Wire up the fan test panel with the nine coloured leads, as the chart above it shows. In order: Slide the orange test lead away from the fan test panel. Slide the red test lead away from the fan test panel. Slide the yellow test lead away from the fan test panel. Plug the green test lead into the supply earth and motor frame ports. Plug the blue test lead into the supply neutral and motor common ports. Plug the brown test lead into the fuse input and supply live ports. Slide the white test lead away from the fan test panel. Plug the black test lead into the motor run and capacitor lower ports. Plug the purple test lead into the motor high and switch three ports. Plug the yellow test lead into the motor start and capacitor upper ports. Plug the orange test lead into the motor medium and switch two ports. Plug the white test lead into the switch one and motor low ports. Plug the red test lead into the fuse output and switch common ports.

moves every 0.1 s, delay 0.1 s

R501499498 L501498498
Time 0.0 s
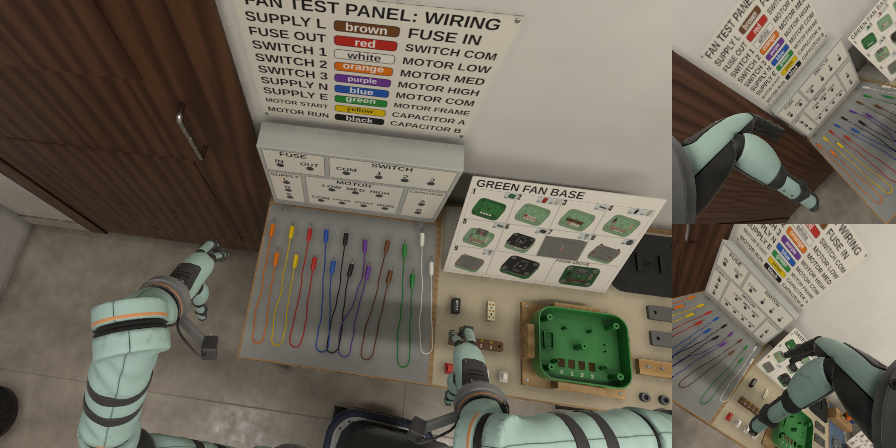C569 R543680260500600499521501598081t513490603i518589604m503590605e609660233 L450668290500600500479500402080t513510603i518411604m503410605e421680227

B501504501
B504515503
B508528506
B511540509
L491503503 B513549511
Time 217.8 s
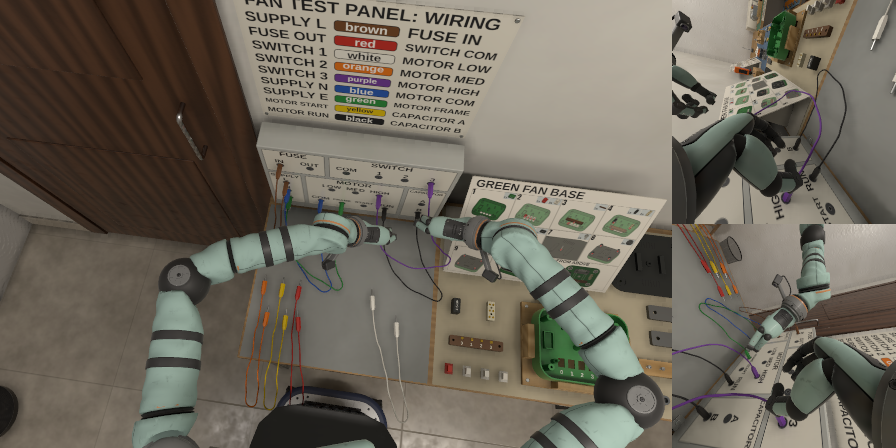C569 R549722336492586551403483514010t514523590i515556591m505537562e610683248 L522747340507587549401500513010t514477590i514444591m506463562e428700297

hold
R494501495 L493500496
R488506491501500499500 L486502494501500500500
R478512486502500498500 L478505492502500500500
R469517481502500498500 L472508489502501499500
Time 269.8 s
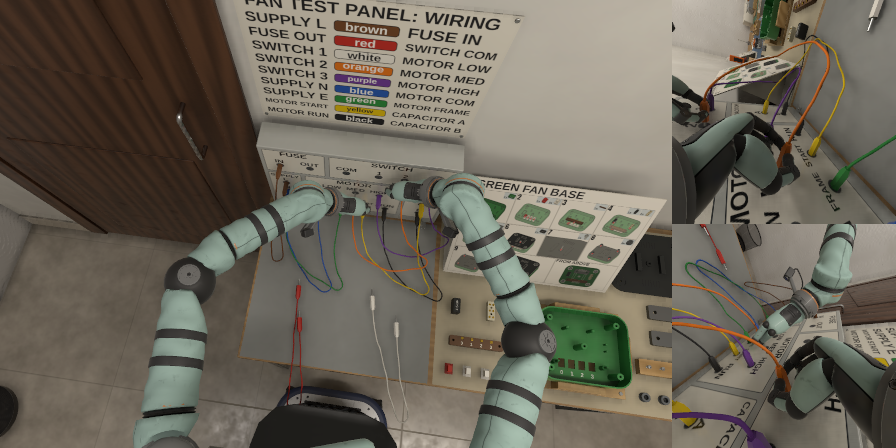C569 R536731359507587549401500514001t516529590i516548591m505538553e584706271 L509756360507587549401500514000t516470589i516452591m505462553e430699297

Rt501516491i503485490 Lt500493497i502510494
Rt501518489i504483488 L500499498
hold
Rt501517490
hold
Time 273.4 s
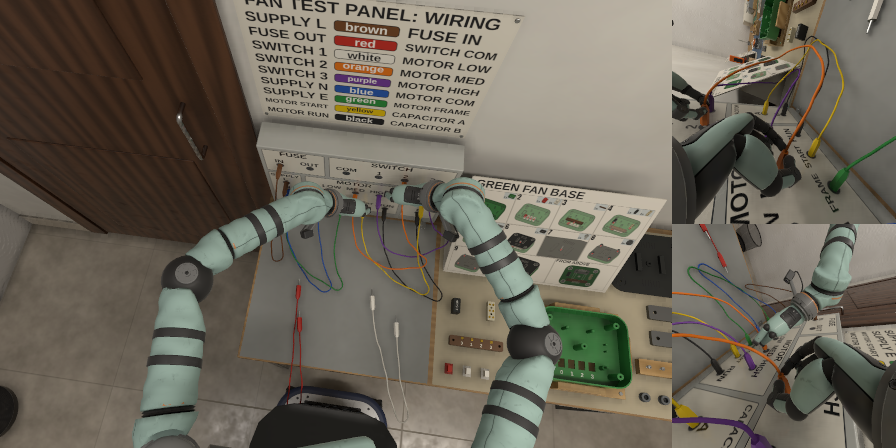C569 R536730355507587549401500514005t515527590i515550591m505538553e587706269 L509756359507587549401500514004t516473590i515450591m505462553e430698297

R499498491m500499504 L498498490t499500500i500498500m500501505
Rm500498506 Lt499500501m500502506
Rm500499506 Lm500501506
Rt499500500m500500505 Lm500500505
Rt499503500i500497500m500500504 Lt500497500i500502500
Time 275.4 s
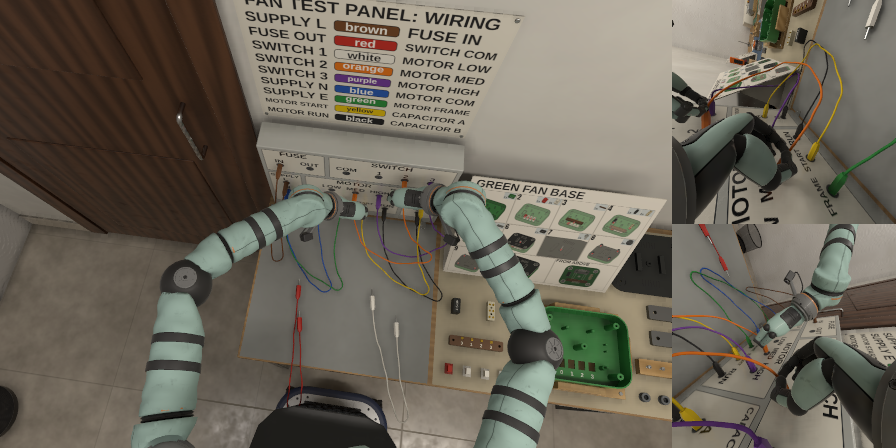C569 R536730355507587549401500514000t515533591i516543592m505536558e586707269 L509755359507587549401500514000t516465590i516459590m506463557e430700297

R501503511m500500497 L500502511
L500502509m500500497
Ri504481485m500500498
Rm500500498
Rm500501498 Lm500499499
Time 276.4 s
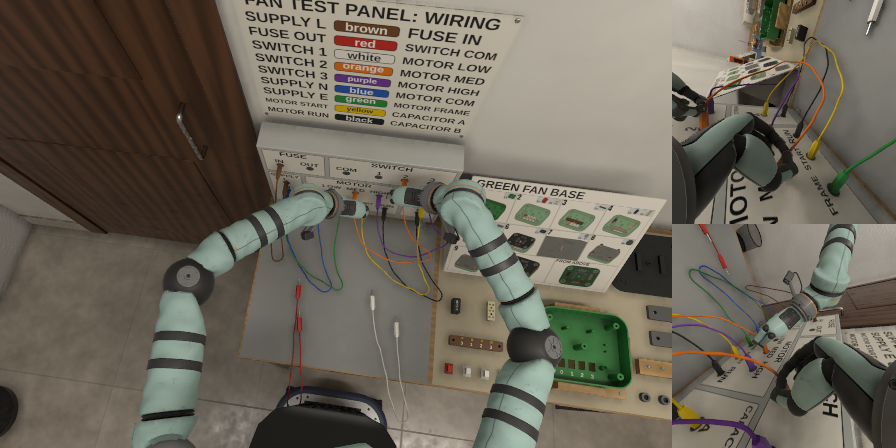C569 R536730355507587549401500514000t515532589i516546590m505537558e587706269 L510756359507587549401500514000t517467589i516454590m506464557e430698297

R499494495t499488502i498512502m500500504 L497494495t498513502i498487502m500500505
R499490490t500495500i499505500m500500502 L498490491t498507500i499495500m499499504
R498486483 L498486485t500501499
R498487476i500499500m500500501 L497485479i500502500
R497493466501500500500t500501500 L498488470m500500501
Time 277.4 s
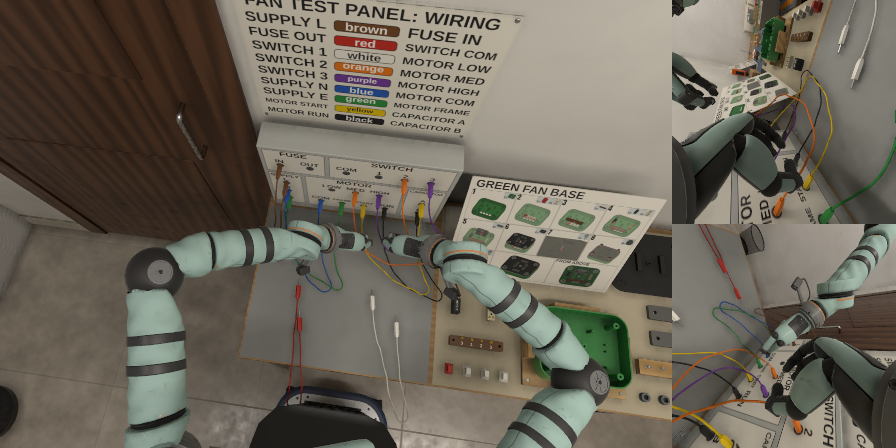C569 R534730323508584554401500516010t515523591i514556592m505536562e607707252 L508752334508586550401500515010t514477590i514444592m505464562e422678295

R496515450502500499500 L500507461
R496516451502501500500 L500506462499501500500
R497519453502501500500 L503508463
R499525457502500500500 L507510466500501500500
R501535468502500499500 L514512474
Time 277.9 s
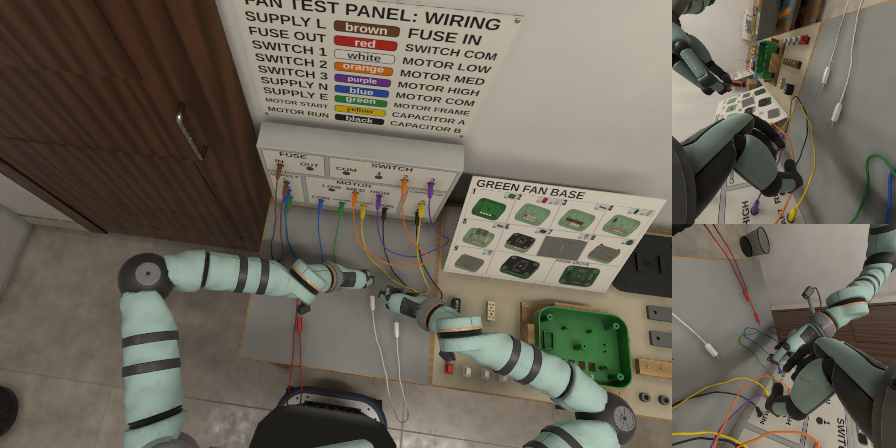C569 R533740300510581558401500517010t515523591i514556592m505536562e614710239 L509756316508587549401500516010t514477590i514444592m505464562e417686295

R503543480502501499500 L521516482500501500500
R503546490503501500500 L524519489500502500500
R502546496503501499500 L525519493
R499540495503501499500 L521519492
R496531491 L516519491
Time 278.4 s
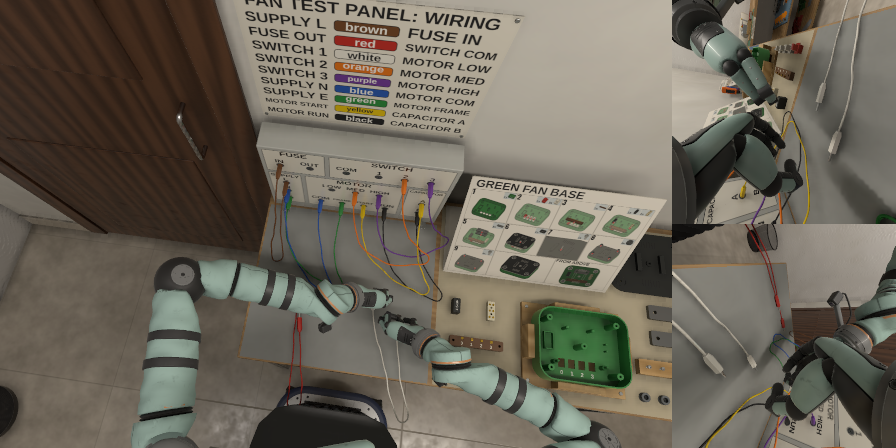C569 R534766292511578562402500519010t515523591i514556592m505536562e614730224 L523768307509587549402500518010t514477590i514444592m505464562e429700297

R494520491502500499500 L511515491501501499500
R493511493 L507510492
R495504496 L503504495
hold
hold
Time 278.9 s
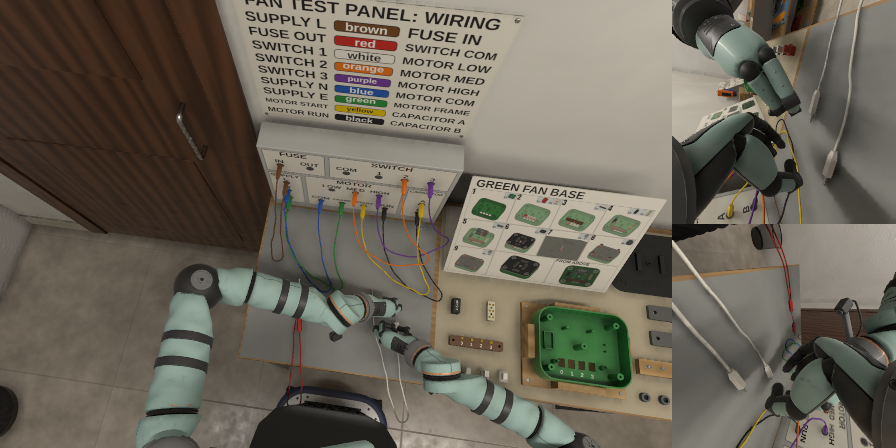C569 R532773289512576563402500519010t515523591i514556592m505536562e612736221 L527773305510586549402500519010t514477590i514444592m505464562e432707296

R501503499500498500500 L497502500500497500500
R503507499500494500500 L494507500500494500500
R506512498500490500500 L491512500500489500500
R508516498500488500500 L489516500500486500500
R507518498500491500500 L491518499500490500500
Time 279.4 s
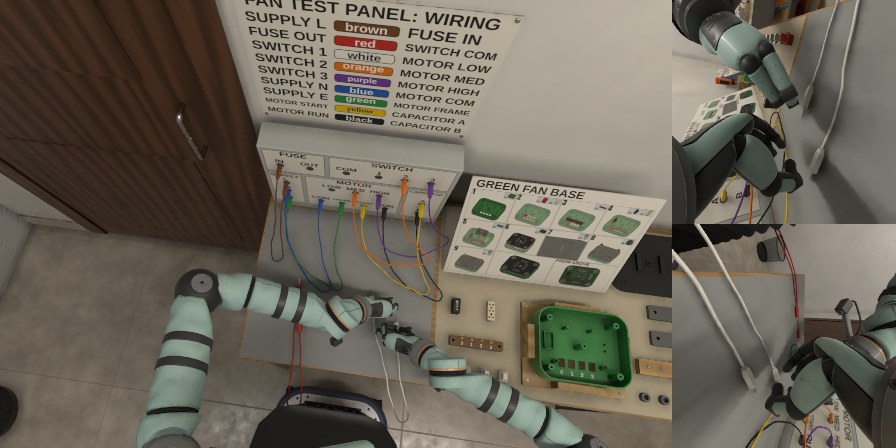C569 R535779289503576564400500505010t515523591i514556592m505536562e615730221 L523779305502587550400500504010t514477590i514444592m505464562e431715295

R505518499500495500500 L494518499501494500500e500516495
R502516499 L496516500
R500513498500499500500 L497513499
R499509498 L498508499
R499504499 L499504499
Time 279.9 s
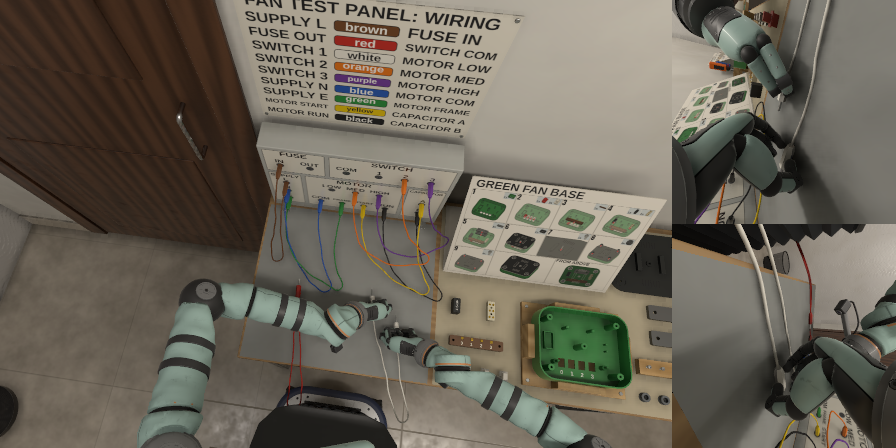C569 R536787288500576565400500500010t515523590i514556592m505536562e615731220 L521787305499586550400500498010t514477590i514445591m505464562e431722293

R499501500 L499502499
hold
hold
Rt500502500i500497500 L499501499t500498501i500502501
Rt501504500i501495500 L499500499t500496501i500504501
hold
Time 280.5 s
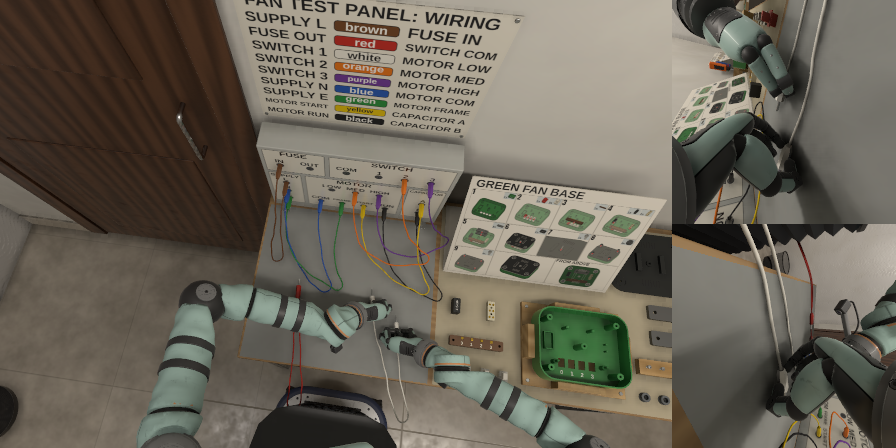C569 R536787288500576565400499500008t514525590i515555591m505536562e615731220 L522787305499586550400500498009t514475591i514445592m505464562e431722292

Ri501495500 Lt501497500i501505500
Ri500495500 Lt501498500i501505500
Rt500502500 Li501505500
Ri500496500 Lt501498500i501505500
Rt501502499i501497499 Lt501502500i500501500
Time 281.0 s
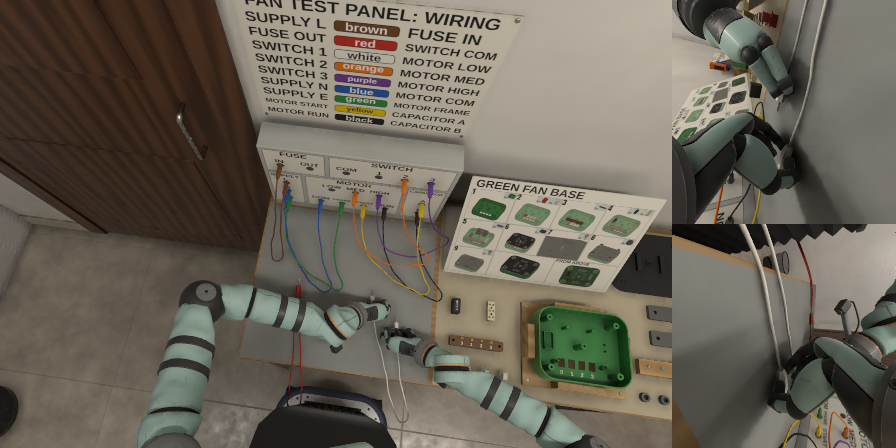C569 R536787288500576565400499500003t514528590i515550591m505536562e615731220 L522787305499586550400500498003t514473591i515450592m505464562e431722293

Rt501509495i502490494m500500498 Lt501494496i501507496m500500498
Rt503516490i504484489m500500497 Lt502486491i502513491m500500497
Rt503517490i504483489 Lt503482489i504517489
Rt503517490i504483490m500500497 Li503515490m500500497
Rm500500497 Lt503482490i502516490
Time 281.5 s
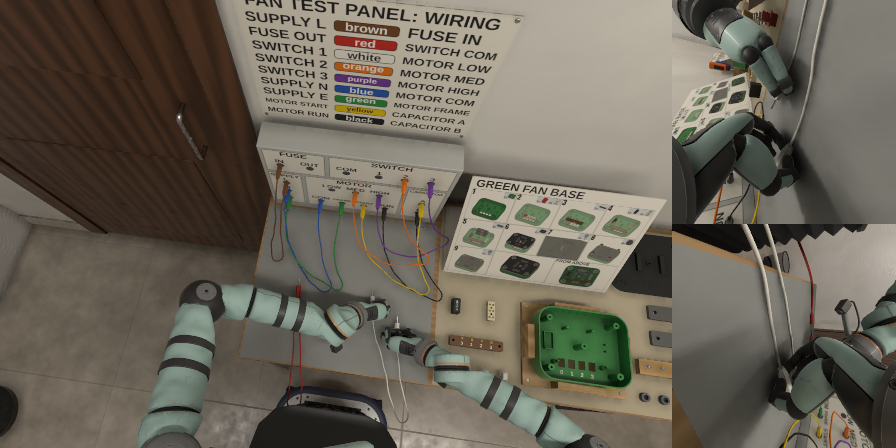C569 R536788289500576564400500500000t515530589i516548590m505536559e615731220 L521788305499586550400500498001t515471589i516452590m505463559e431722292

Li503516491m500500497
Rm500500497
Lm500500497
R499497500 L499496500
R499492500i504483489m500500498e500499500 L499491500
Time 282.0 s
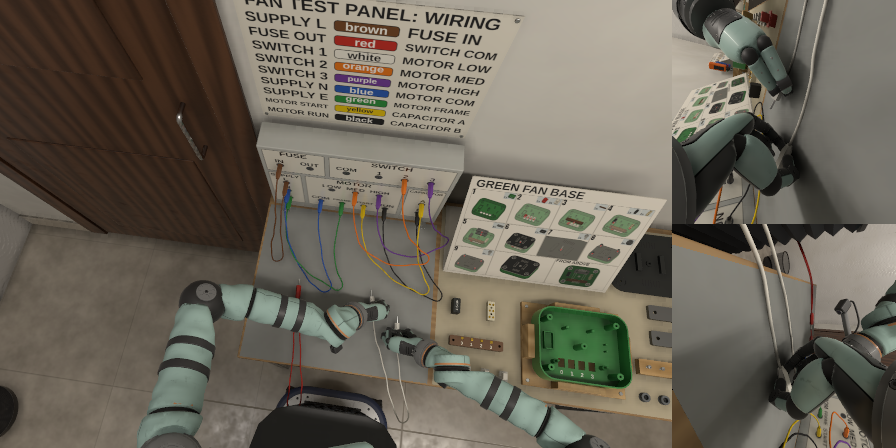C569 R536787288500576564400500500000t515530589i515548591m505536555e615731221 L521787305499586550400500498000t515471590i516452591m505463555e431722293

R499482502t501515492i503485491e502494502 L498483499t502485491i503515491m500500498
R499473503t500510495i502489494m500500498 L496475499t501489494i502511494m500500498
R498464505t500506497i502493496m500501498 L494466501t500493496i501507496
R498456509 L493458503499500500500t501492496i502508496m500499499
R497452512499501500500m500501499 L491454506498501500500
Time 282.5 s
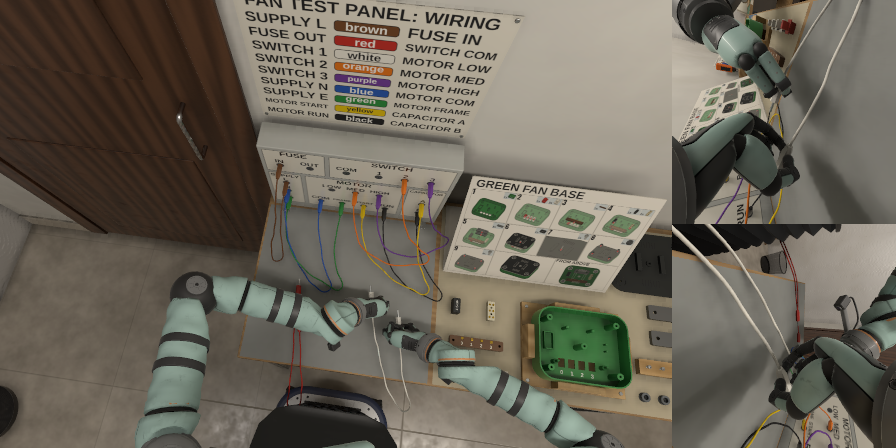C569 R536771292500576565400500500001t515529590i517548591m505537553e617722224 L519772306499587550400500499001t515471590i516452591m505463553e427711296

R496450513497502500500t501508496i500492495 L490453508498502500500t501489494i502510494e488456505
R496449515496502500500t501507497i500493496 L489452509498502500500t501487493i500511493e488454502
R496449516497502500500 L489452509498502500500t502485492i501513492
R496450516498502501500 L489453510498502501500t503484491i502515490
R496450516498502501500 L488453511498502501500t503482489i503516488
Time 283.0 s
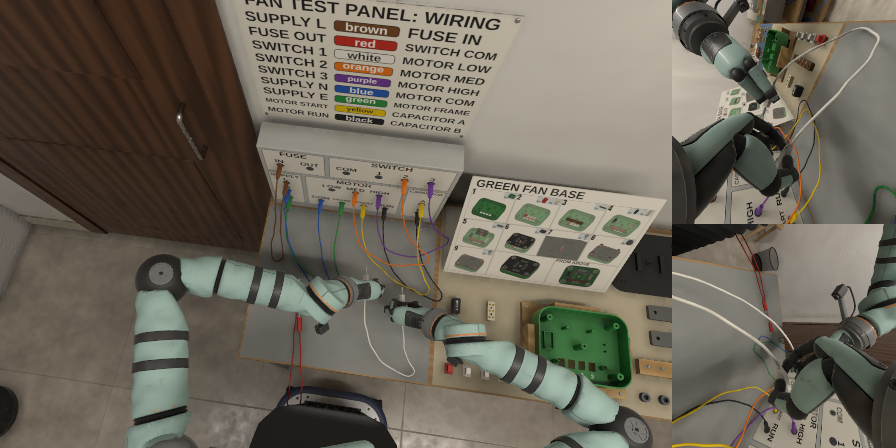C569 R534744300502580560400500504001t515529590i517548591m505538552e617704235 L514746311501588547400500503001t514471590i516453591m505462553e420687296

R494451519497502500500 L487456513498502500500i504516489
R491453523497502500500 L484461517497502500500t503480489i504518489
R485461530497502500500t501508496i500492495 L478473523497503500500t502483490i503516490
R480471536497502500500t502510495i501490494 L472488529498503500500t502485493i503514492
R477483540498502500500t502512494i501488493 L470504534498502500500t501487493i502512492
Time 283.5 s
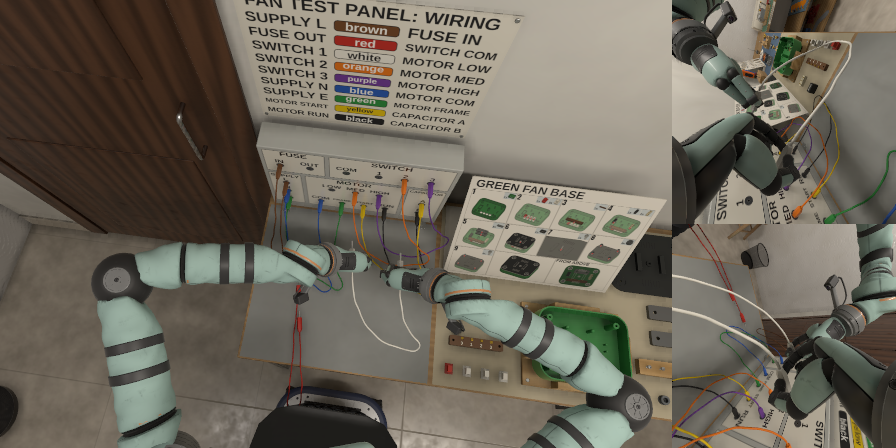C569 R528722315504584555400500508001t515529590i515548591m505538552e609693251 L504730323503590543400500508001t515471590i516453591m505462553e409675291

R476494542498502500500t502514492i503487492 L471516535498502500500t502485492i503514491
R480502542498503501500t502516491i503486491 L476524536498502501500t502483490i503516489
R486508540499503500500t502518490i503484489 L483529536498502501500t503481489i503517488
R493513539499502500500 L491532535499503500500t503481488i504518487
R499516538499502500500t502519489i504482488 L497534534499503500500
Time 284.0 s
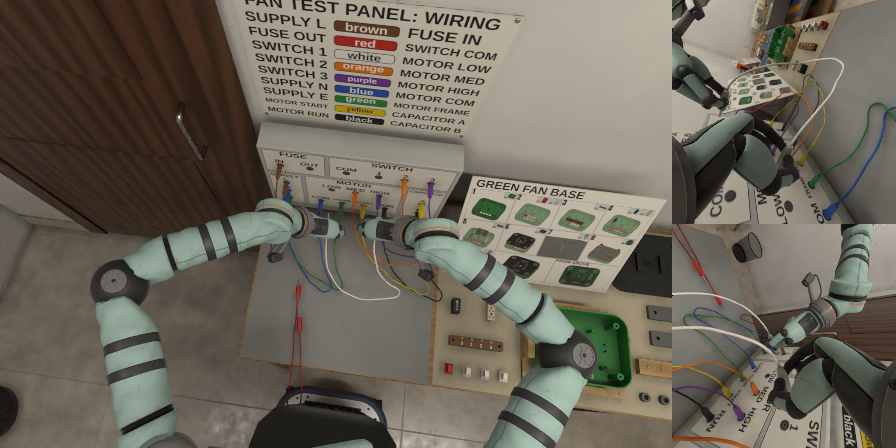C569 R519724339506586550401500512000t516530590i515548591m505538552e592696267 L493744343505592538401500512001t515471590i515453591m505462553e407690293

R503516535500502500500 L501530532499502500500
R504513532500502500500 L504522530
R503508525 L504513523
R503504517 L503505515
R502502508 L502500508
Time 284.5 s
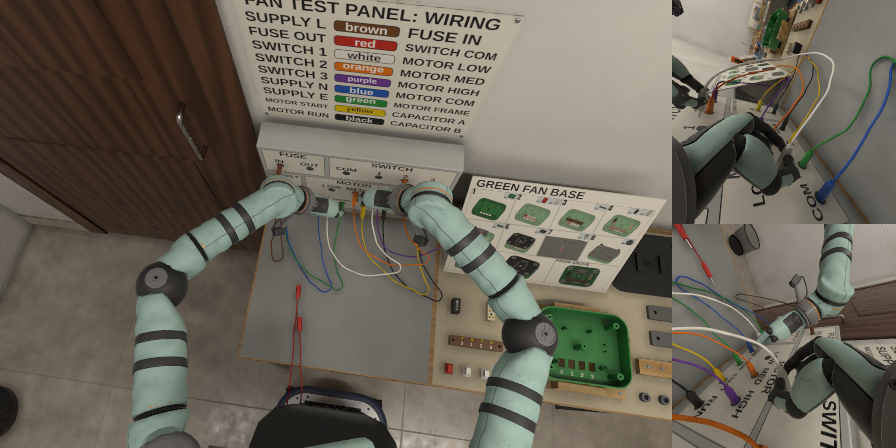C569 R520730355507587548401500514000t516530590i515548591m505538552e581700273 L494756359506593537401501514001t515471590i515453591m505462553e419702296

hold
R501500499t501516491i504484489 Lt502483490i504516489
Rt501512494i503487492 Lt501487493i503513492m500499499
Rt500508496i502491495 Lt501491496i502509495
hold
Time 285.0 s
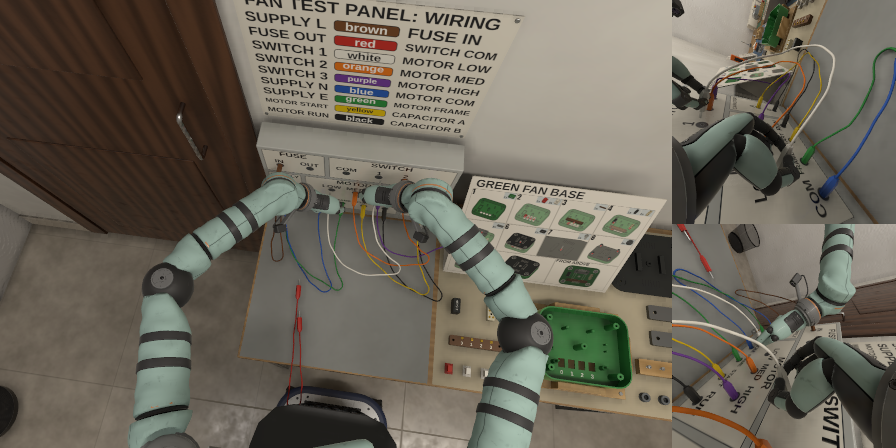C569 R521730356507587549401500514001t516530590i515548591m505538552e581700273 L494756360505593537401500514001t515471590i516453591m505462552e420703296

hold
hold
hold
hold
hold
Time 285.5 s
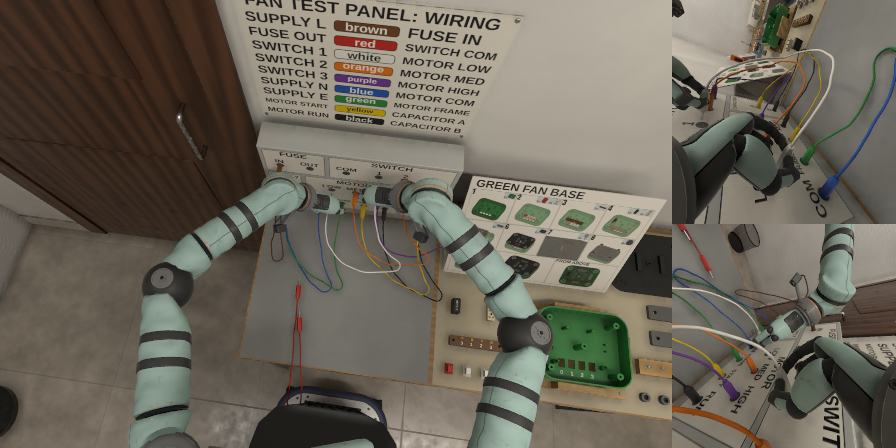C569 R521730356507587549401500514001t515529590i517548592m505538552e581700273 L494756360505593537401500514002t515471591i517453592m505461552e420703296

hold
hold
R500500500
R500501502
R500500503
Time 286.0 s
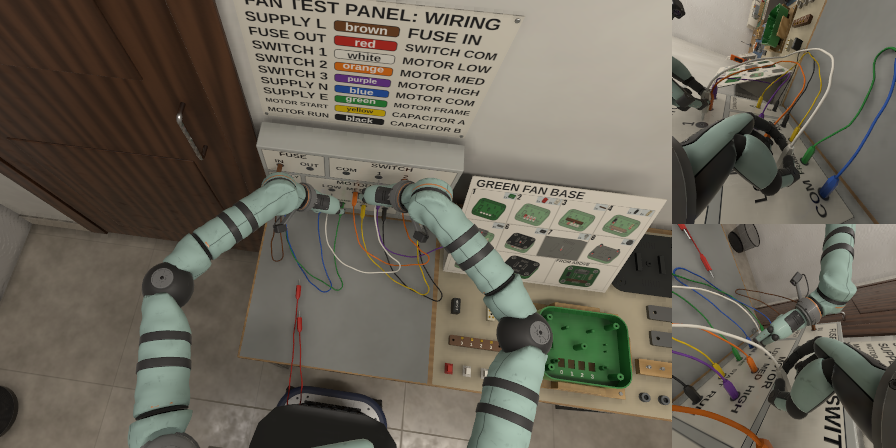C569 R521731357507587549401500514001t515529590i517548592m505538552e580701273 L494756360505593537401500514002t515471591i517453592m505461552e420703296

R500498502
R500498502
R500498503 L501498498
R501498503
R501498503
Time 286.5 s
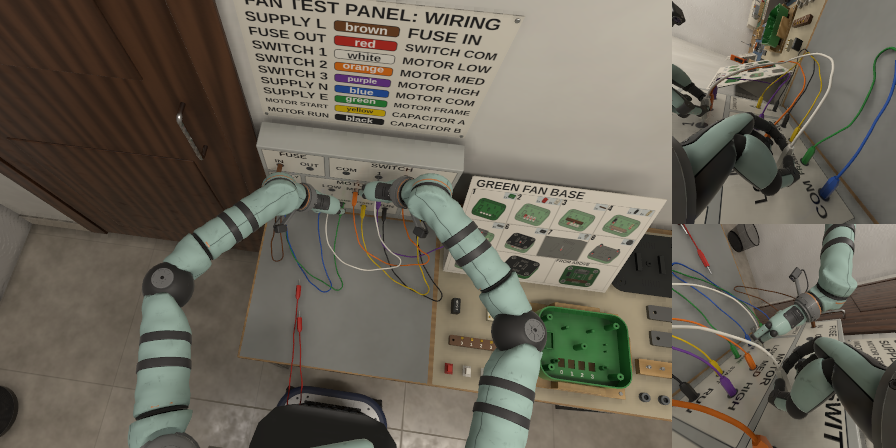C569 R521731359507587549401500514001t515529590i517548592m505538552e578701274 L494756360505593537401500514002t515471591i517453592m505461552e420703296

hold
hold
Rt501510495i501489493
Rt501509496i501490494
Rt502512494i502487492
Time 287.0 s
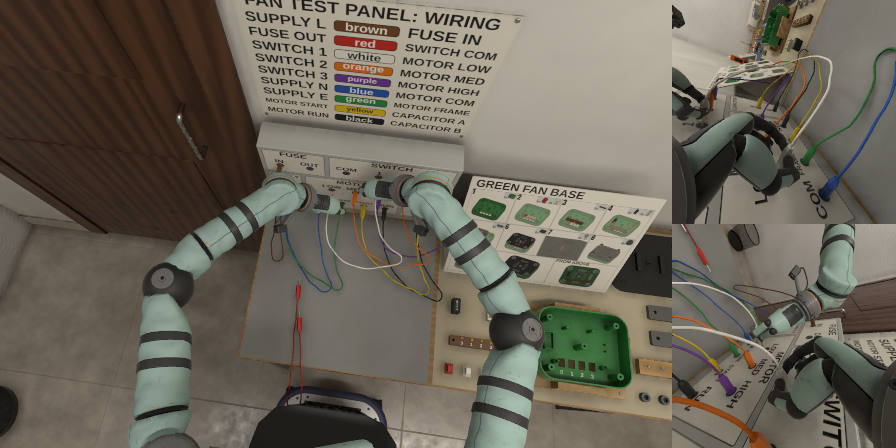C569 R521731360507587549401500514001t515529590i516548592m505538552e578701275 L494756359505593538401500514002t515471591i517453592m505461552e420703296

R501499501t502514492i502486490
R501498504t501512494i501487492
R502498505t502514493i503486491
R502500505t502516491i503484489 L500499499
Rt502518489i503483487 L500499499
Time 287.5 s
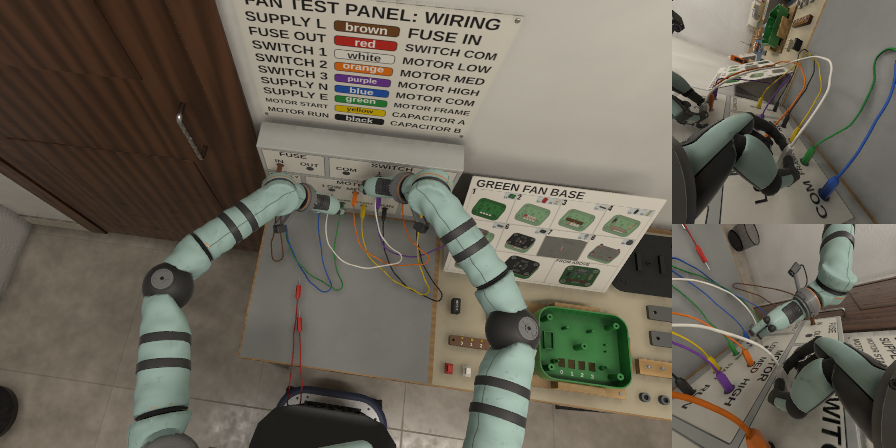C569 R521731361507587549401500514001t516529590i516548591m505538552e575701275 L494756359505593538401500514002t515471591i517453592m505461552e420703296

Rt502519489i504482487
hold
hold
L500497502
L499496504
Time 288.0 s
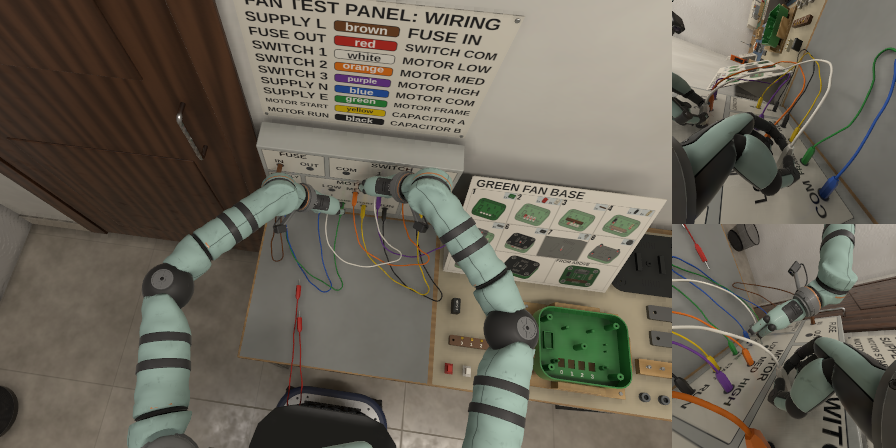C569 R521731361507587549401500514000t516530590i516548591m505538552e575701275 L494755360505593538401500514002t515471591i517453592m505461552e420703296

L500496503
L501497502
L501498503
L501499504
L501500504t503490496m500501501
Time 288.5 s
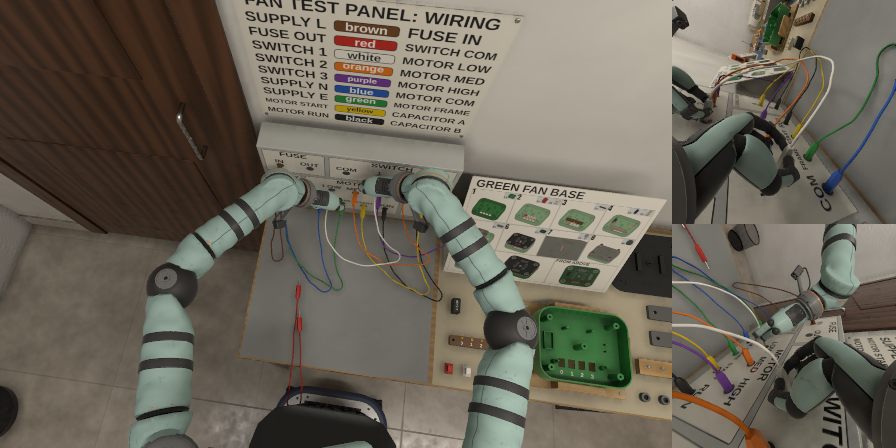C569 R521731361507587549401500514000t516530590i516548591m505538552e575701275 L494755362506593537401500514002t515471591i517453592m505461552e423703296

L502499503
hold
L501499500
hold
L500499500t501489495i500510494
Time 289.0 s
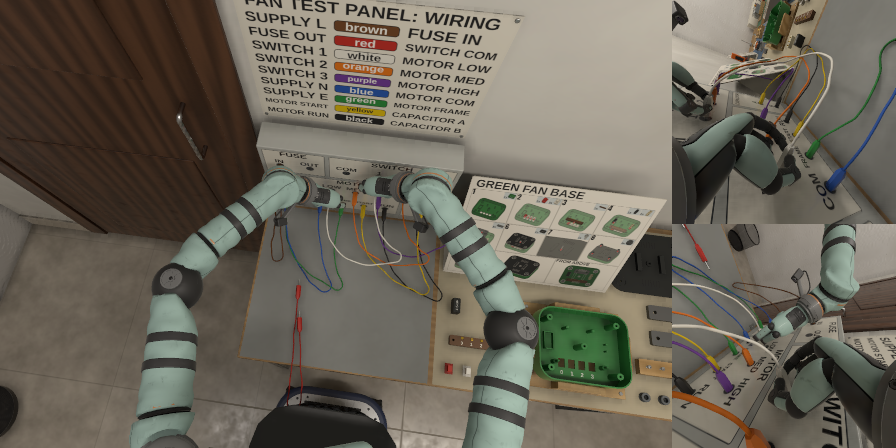C569 R521731361507587549401500514000t516530590i516548591m505538552e575701275 L494755363506593538401500514001t516472591i517453591m505462553e424704296

Lt502487493i501512492
Li501513492
L501499502t501488494i500511494
L501500504t502486492i502512492
L501500505t502484491i503514491
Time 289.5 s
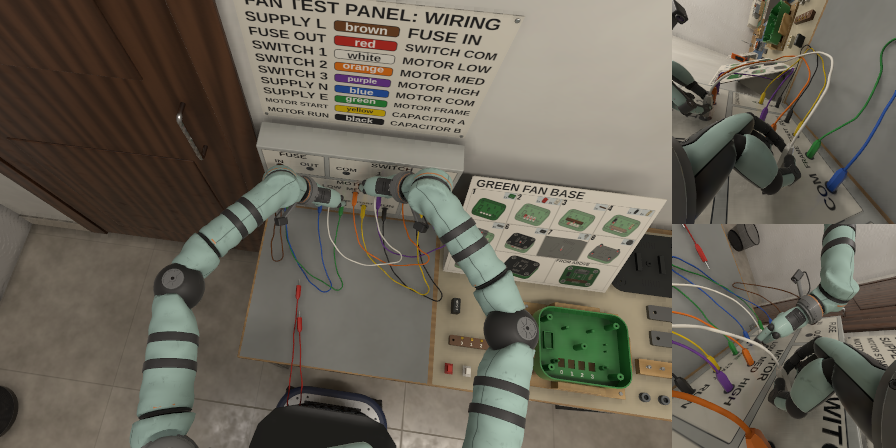C569 R521731361507587549401500514000t516530590i516548592m505538552e575701276 L495755364506593537401500514001t516471591i516453592m505462553e425704296

L501501506t502483490i504516489
Rt501518490i504481486 Lt502482489i504517487
Lt502481489i504518487
hold
Lt501481489
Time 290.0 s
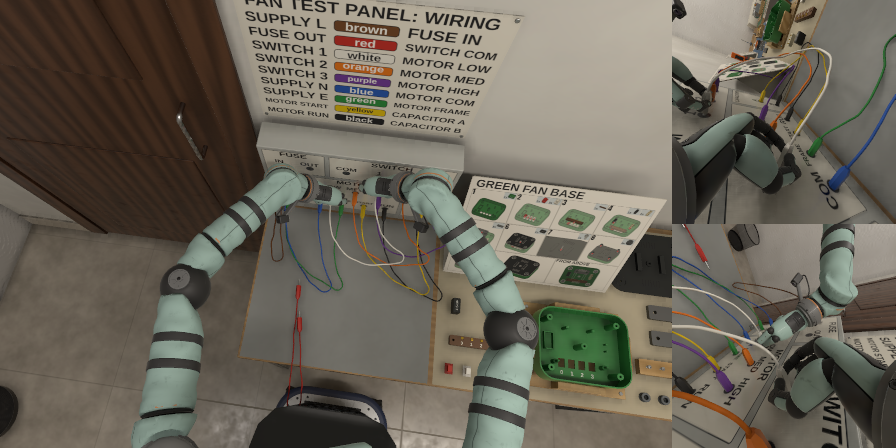C569 R521731361507587549401500514000t516530590i516548592m505538552e575701276 L495755365506593538401500514000t517470590i515453591m505462553e427705296

Rt501514493i503485490 Lt501485492i503514490
R501499499t500505498i501494497 L500499500t500495498i501505498
R500499498t500499500i500501500 L500499498t500501500i499500500
R500499497t500499500 L500499497t500501500i500499500
R500498496t501498500i500502500 L499499496t500501500i500498500
R499498490i500502500 L498499490t500501500i500498500e493496501
R498497484t501498500 L497499484
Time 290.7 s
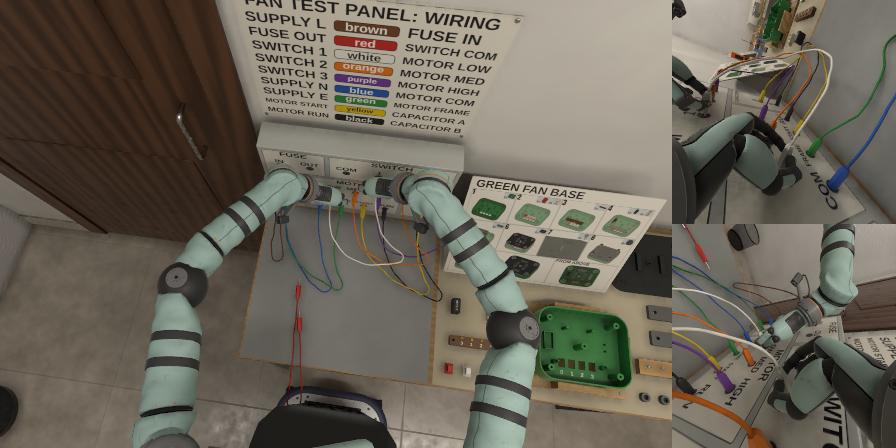C569 R521731361507587549401500514004t515527590i516550592m505538552e578701275 L495756364505593537401500514004t517473591i515451592m505462553e424703296

R499496483 L497498483
R499496486t499500500i499502500m500499503 L497498486i500498500m500501502
R500498492m500498506 L498498492t499500500m500500505
Rm500499507 Lt498500500m500500505
Rm500500505 Lm500500505
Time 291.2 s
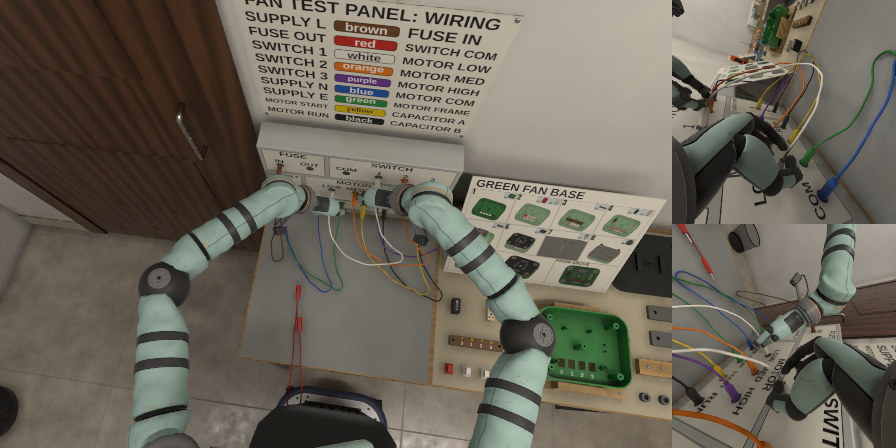C569 R521730354507587549401500514005t515526590i515552592m505536556e582701272 L494755358505592538401500514005t516474591i515448592m505463556e418702296

Rm500501504 Lm500500505
Rt499503500i500497500m500501504 Lt499497500i500503500m500500504
R500497499t500504500i501495500 L500498499t500495500i500505500m500500503
Rt500504500i501495500 Li500505500
R500499500t500503500i501495500 Lt500496500i500505500
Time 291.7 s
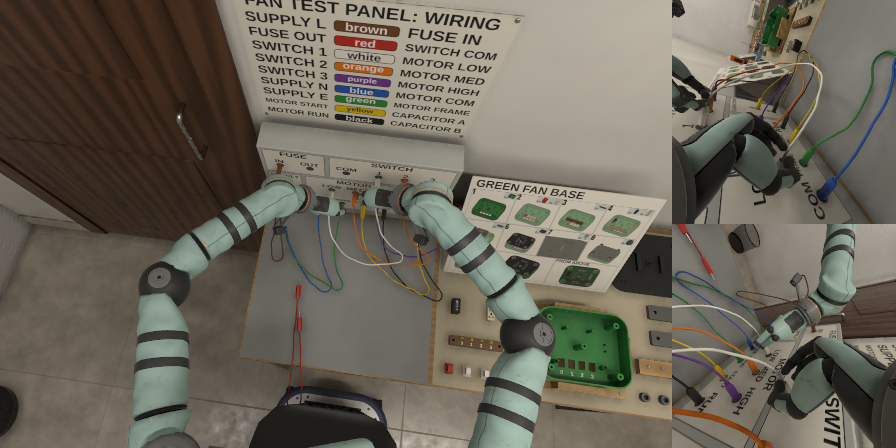C569 R521730355507587549401500514001t515529590i515550592m505537562e582701273 L494756359505593538401500514001t515471591i515451592m505463562e419702296

R500499500t500502500i501495499 L500498500t500497500i501505500
R500498500t500502500i501495499 Lt500497500i501505499
Rt500503500i500495499 L500498500t500497500i501505499
R500499500t500504500i500496499 L500499501t500496499i501505498
Rt500504500i500496499 Lt500500499i500501499
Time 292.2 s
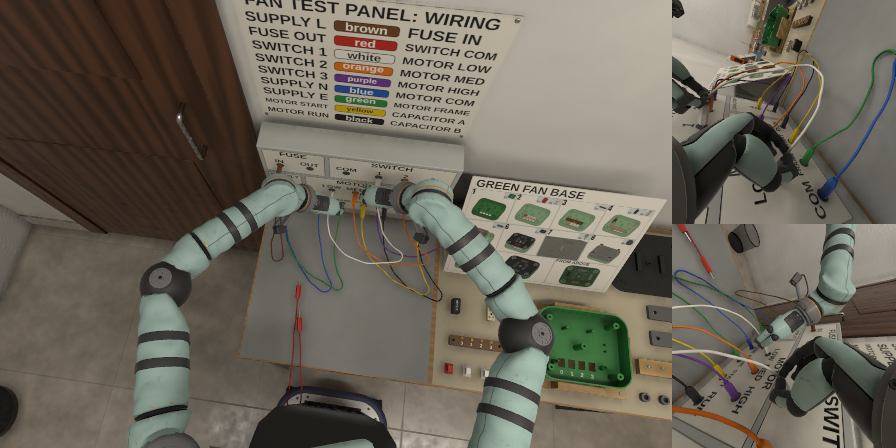C569 R521730355507587549401500514000t515532591i516544592m505537563e581701273 L494755359505593538401500514000t515468591i516456593m505463562e419702296

R500499501t500500499i500499500 L501498501t500492495i501508494m500500499
R500499502t501508495i502492495m500500498 L501499502t502484490i503515489m500500497
R501500504t502516490i503486489m500500497 L501500504t503480486i504519485
R502500506t503521486i504482485 L501500506i503517486m500500497
R502501507m500500497 L501500507t502483488m500500497
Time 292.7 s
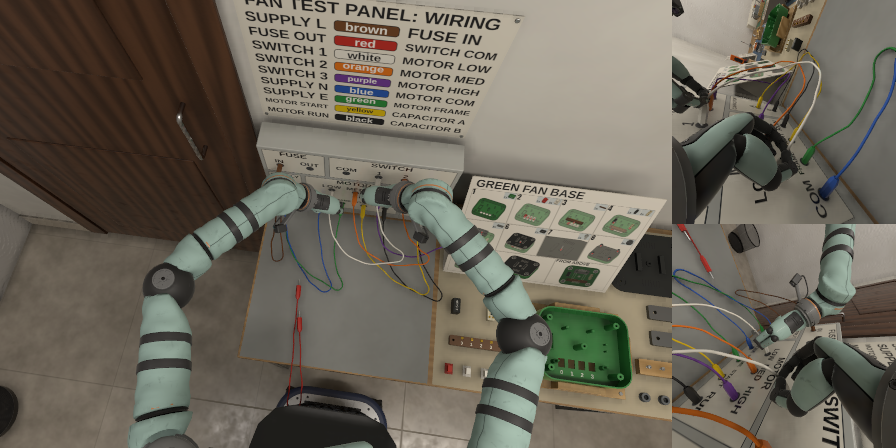C569 R521730356507587549401500514000t515532591i516543591m506537561e580701273 L494756360505593537401500514000t516464589i517459590m505463560e421703296

R502502509 L501501509i504516487
R502502511m500500497 L501502510m500500497
R503503511 L500502510
R502503508m500500497 L500502508m500500498
Ri504482486 Lm500500498
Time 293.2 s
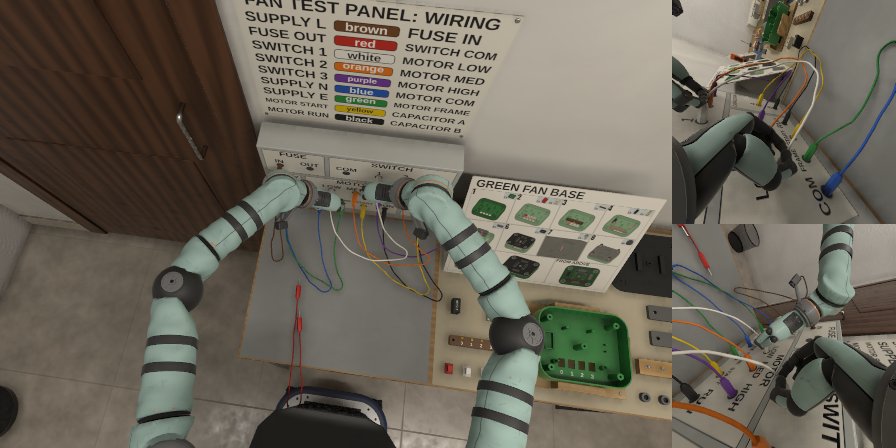C569 R521730358507587549401500514000t515533590i516543591m506537557e578701274 L495756362506592538401500514000t516464589i516459590m505463556e425704296

Rm500500498 Lm500500498
Rm500500498 Lm500500498
Rm500500498
R502501504t502516489i503486489m500500499 L500500503t501486491i503513490m500499500
R500499499t501505496i501497496m500499504 L500500499t500498498i501501497m500500504
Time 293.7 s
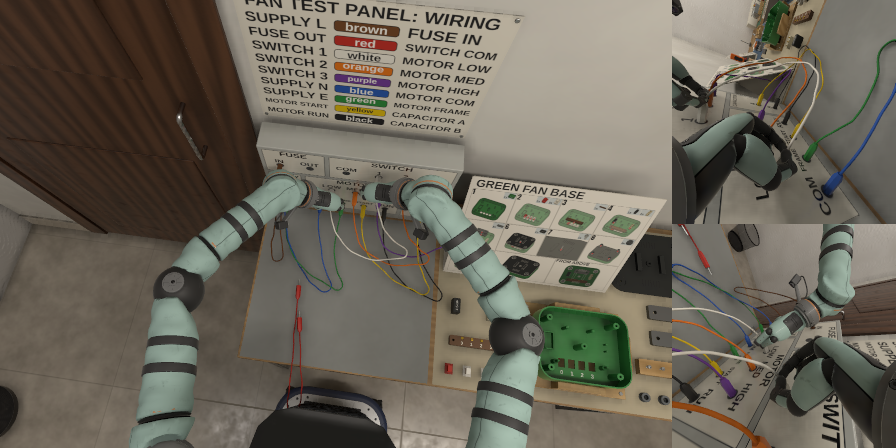C569 R521730358507587550401500514000t515533590i516543591m506537554e577701275 L495756362506592538401500514000t516464589i516459590m505463553e425704296

R500499497t500494500i499509500m500500505 L500500498t499509501i499489501m500501508
R500499497t499491501i498512501m500500505 L500498497t498512502i498486501m500500505
R500496495t499489502i498513502m500500505 L499495496t497515503i497486502m500500505
R499492492t499493501i498507501m500500504 L498491494t497513503i498493501m500500503
R498488487t500498500i500502500 L498487488t499504500i499498500
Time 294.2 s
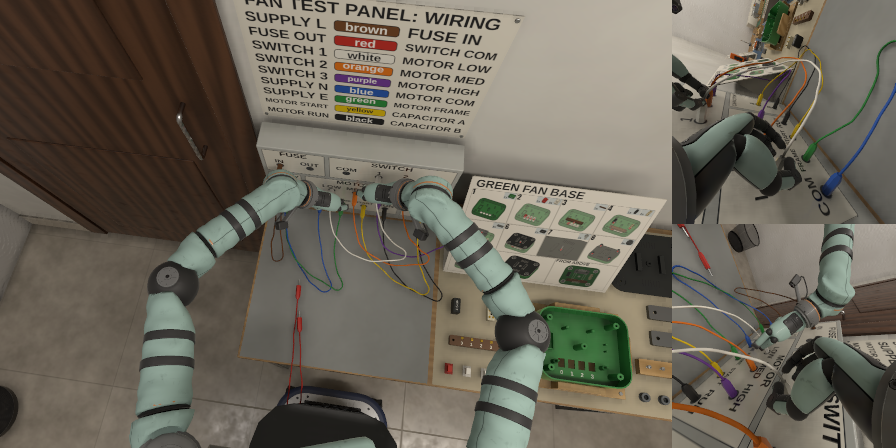C569 R521729357507587549401500514011t514523591i514556592m506536561e581700273 L495755361505593538401500514012t514478591i514444591m505463561e421702296

R497486481 L497484484t500499500i500501500
R493489471500499500500i500499500 L496487477501500500500
R490495460501498500500e520495489 L494491470502500500500e476485495
R488502455502497500500 L492497466503500500500e475484493
R486507453502497500500 L491502466504499500500
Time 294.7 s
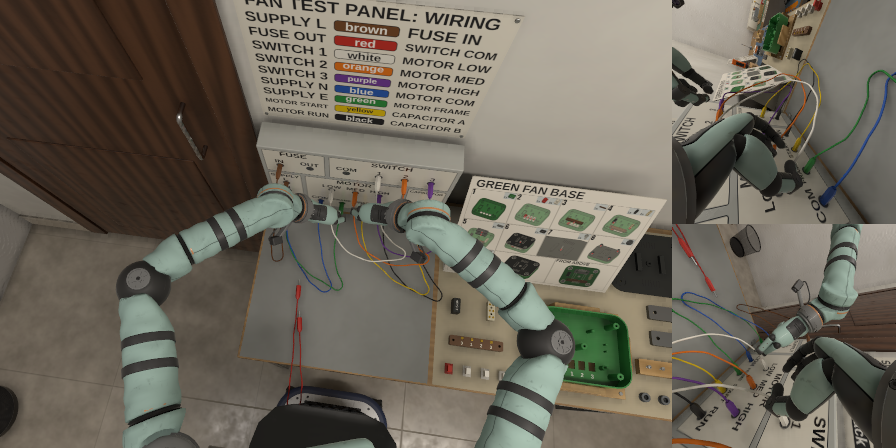C569 R516726339506586551401500512010t514523591i514556592m506537562e591697268 L492750348505591541401500513011t514477591i514444591m505464562e408694293

R485510453502497500500 L491504466504499499500
R486512453501497500500 L491505466503499499500
R486511454501497500500 L492505466503499500500
R485511454502497501500 L492506466503499500500
R485511453502496501500 L491506466504500500500
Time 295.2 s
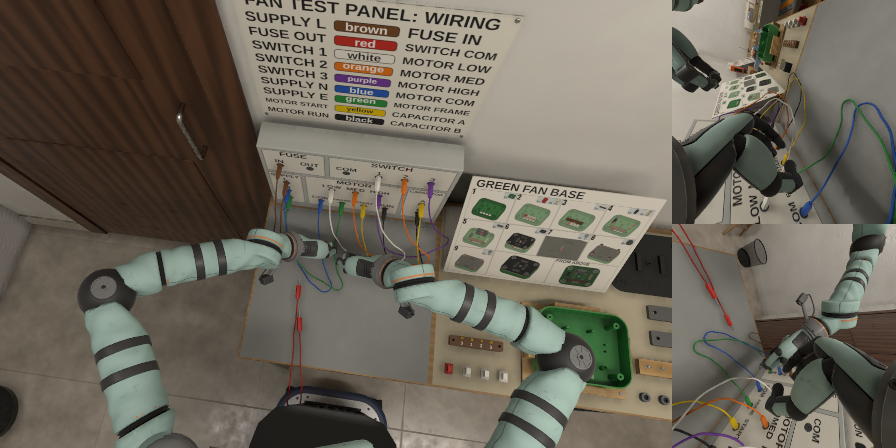C569 R508732314503583556400499507010t514523591i514556592m506537562e597701263 L487753330505587548401500511011t514477591i514444591m505464562e397690288

R485512454502496500500 L491505467504500500500
R482517458502497500500 L491507470504499499500
R479523464502497500500 L489510474505499499500
R477531476502496499500 L487512482504499500500
R476537489502496499500 L487513490503499500500
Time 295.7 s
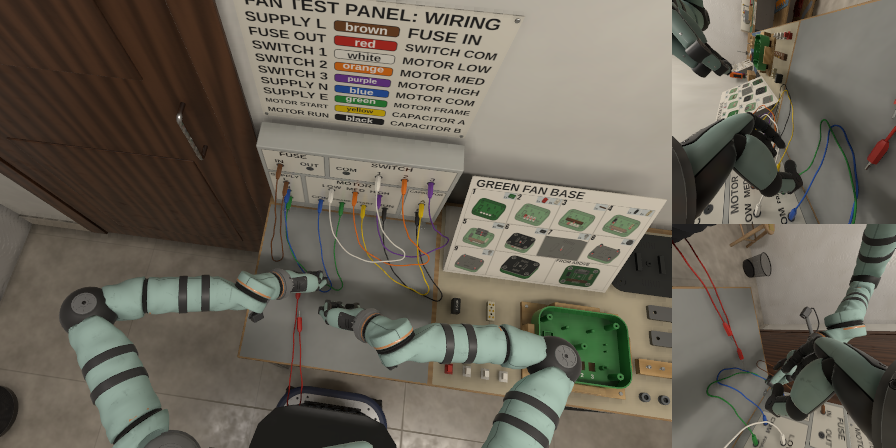C569 R499742295500581559400499501010t514523591i514556592m506537562e595709263 L481758316505583555400500509011t514477591i514444591m505464562e388697283

R476539497503497500500 L487516496504499500500
R476538500504496500500 L488517498504499500500
R479533498503496500500 L490518496504499499500
R483526494502498500500 L491520494505499499500
R489517492502499500500 L493517493504499500500
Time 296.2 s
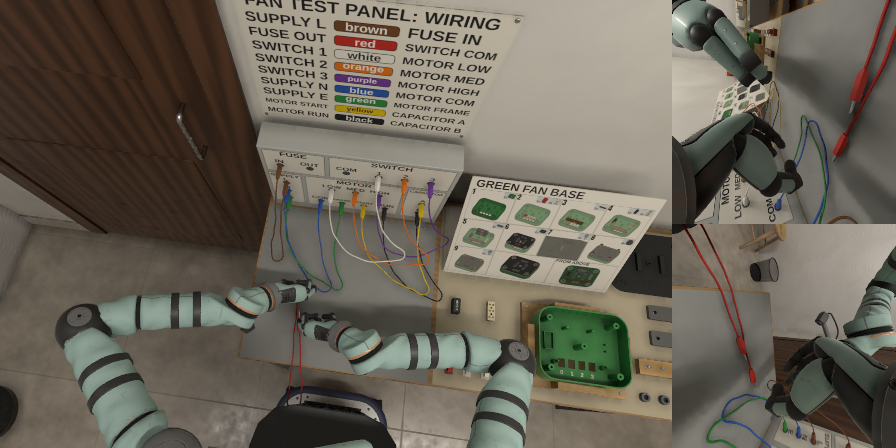C569 R486763293497578563400500495010t514523591i514556592m506537562e584728263 L474768314505579561400501507011t514477591i514444591m505464562e382707277

R494508492 L497512493503499500500
R498502494 L500506496
L500502498
hold
hold
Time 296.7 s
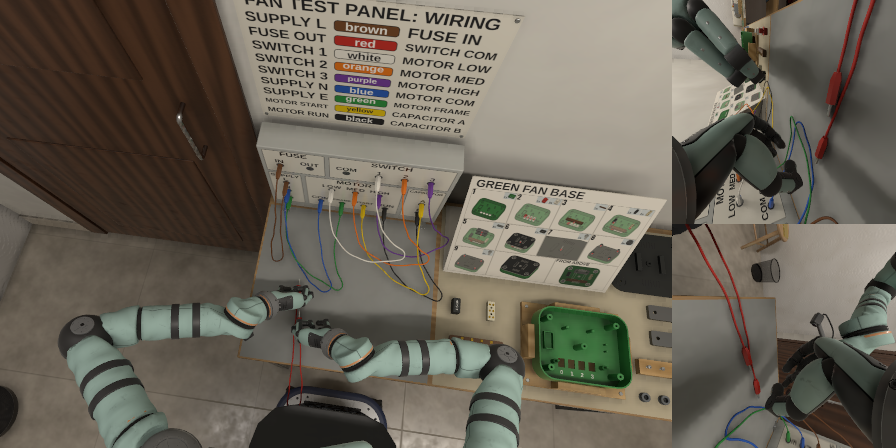C569 R483767291496577564400500494010t514523591i514556592m506537562e580734262 L473773312504577564400500506011t514477591i514444591m505464562e380714274

L501502499
L501507499
L501514500
L501519500500499500500
L502519499
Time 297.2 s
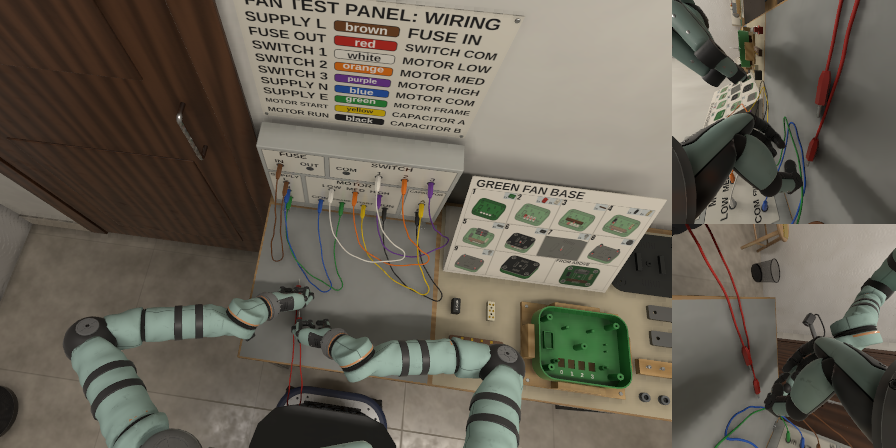C569 R483767291496577564400500494010t514523591i514556592m506537562e581734262 L473779313504577564400500506011t514477591i514444591m505464562e381719273

L501517499
L500514499
L501511499
L501507499
L500503499
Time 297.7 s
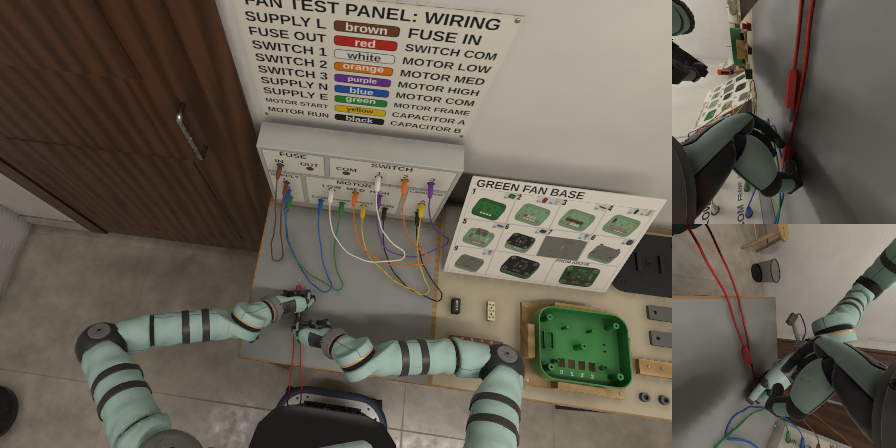C569 R483767291496577564400500494010t514523591i514556592m506537562e581734262 L473787313504577564400501505010t514477591i514444591m505464562e383725271

L500502499
Lt501499500
hold
Lt502499500
Lt501498500i500502501
L500501499t501496501i500504501
L500500499
Lt501497500i501505500
